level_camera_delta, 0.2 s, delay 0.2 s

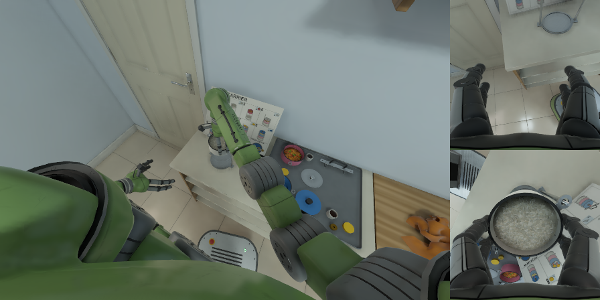R -22 593 452, 2 100 2, -27 -1 96, 108, tips 19 -61 148, 18 63 147, -18 63 147, -18 -61 147. L -302 637 298, 39 68 62, 77 12 -62, 126, tips 18 74 147, 18 -74 147, -18 -74 147, -18 74 147. Base. Camera 770, 0 83 56, 100 0 0

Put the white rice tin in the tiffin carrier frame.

R500534500500500500485t499524501i502462500m502462500r502539499 L500500500500500500500 B500500500
